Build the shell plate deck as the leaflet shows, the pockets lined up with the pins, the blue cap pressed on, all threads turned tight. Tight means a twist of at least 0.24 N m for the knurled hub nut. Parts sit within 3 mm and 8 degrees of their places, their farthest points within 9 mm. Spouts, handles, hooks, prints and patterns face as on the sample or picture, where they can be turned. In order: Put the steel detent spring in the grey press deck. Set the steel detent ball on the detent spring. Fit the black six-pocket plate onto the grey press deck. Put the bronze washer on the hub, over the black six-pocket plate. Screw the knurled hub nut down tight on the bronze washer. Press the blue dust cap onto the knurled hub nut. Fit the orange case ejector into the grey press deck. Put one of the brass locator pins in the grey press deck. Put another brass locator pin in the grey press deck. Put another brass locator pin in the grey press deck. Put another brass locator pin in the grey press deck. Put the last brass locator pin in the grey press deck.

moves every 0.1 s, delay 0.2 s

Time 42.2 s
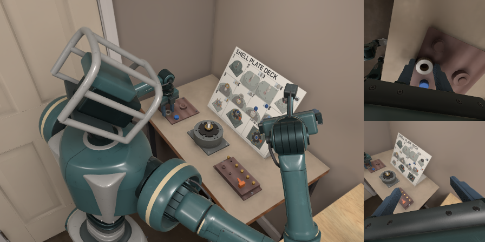C543 R566635399533549581591461486110e558673316 L479756542501600501574498567036e418707496

L500497500
L501492499
L507484494500496500500
L515478487500492500500
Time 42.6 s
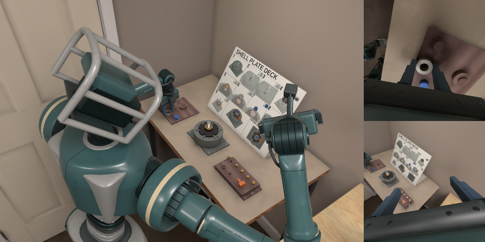C543 R566635399533549581591461486110e558673316 L479755542501600501574498567035e418706496

L524474479500489500500
L530474473500486500500e517492500
L534475470500485500500e520488501
L535477469500485500500e522486500
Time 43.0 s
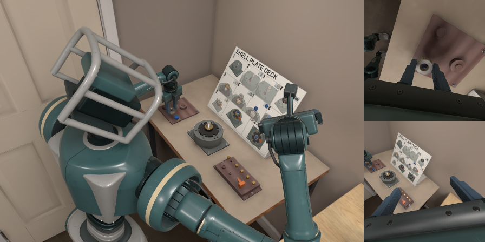C543 R566635399533549581591461486110e558673316 L487745535502600501565498576035e423704496

L536478468500485500500e524485498
L536480468500485500500e528486495
L536481468500485500500e531490490
L536483468500485500500
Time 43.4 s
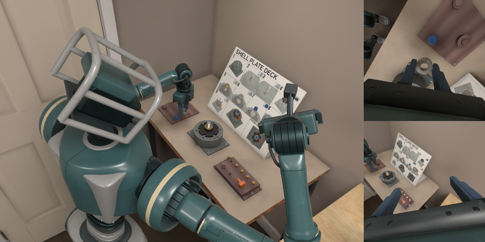C543 R566635399533549581591461486110e558673316 L502735521502600502546498589035e434698495

L535486469500486500500
L533490470500487499500
L528496475500489499500
L521501481500492500500
